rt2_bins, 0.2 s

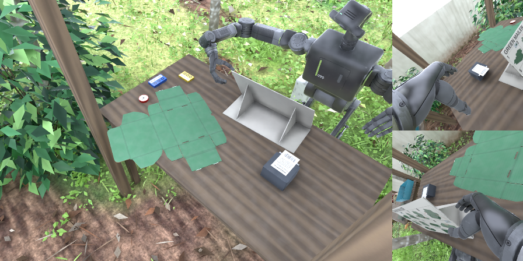R 441 -384 986, -26 92 -29, 86 8 -51, 57, tips 15 11 124, 21 83 125, 4 83 125, -12 84 122, -27 85 109. L 437 301 1136, 13 -22 -97, -88 41 -21, 96, tips 15 12 123, 21 -106 124, 4 -106 125, -13 -107 122, -28 -104 102. Base. Camera 1350 288 1898, -45 -45 -77, -70 71 -1

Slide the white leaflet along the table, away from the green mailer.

0 127 137 127 128 128 128 117 128 130 128 128 127 128 128 128 128 128 127 128 128 127 128 128 128 128 128 128 128 0 128 128 128 128 128 128 128 128 128 128 128 128 128 128 128 128 128 128
